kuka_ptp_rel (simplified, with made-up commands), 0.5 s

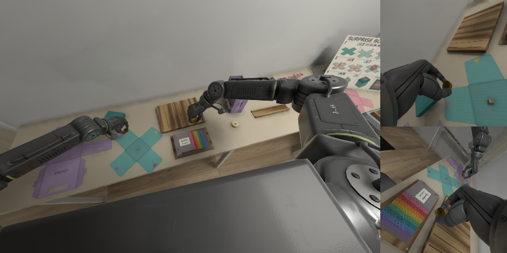R joints 73 46 -99 99 107 -46 -57, 450 -107 929, -1 0 -100, -9 100 0, 7, tips 13 25 104, 13 53 106, 6 38 53, -9 35 47, -19 35 43. L joints 50 66 -79 110 46 -39 34, 482 243 909, -1 0 -100, -91 43 1, 7, tips 13 -26 104, 13 -54 105, 5 -38 53, -9 -36 47, -18 -35 43. Torso joints 818. Base. Head -12 60. Camera 119 -15 1471, 49 -10 -87, -20 -98 0

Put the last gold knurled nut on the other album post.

R: PTP_REL {A1 -0.18, A2 0.08, A3 0.16, A4 -0.36, A5 0.39, A6 -0.15, A7 -0.60}
R: GRIP(0.0)
L: PTP_REL {A1 0.11, A2 -0.35, A3 0.00, A4 -0.13, A5 -0.07, A6 -0.34, A7 0.08}
L: GRIP(0.0)
SET_base({forward -39.9, left 129.5, turn_left -7.21})
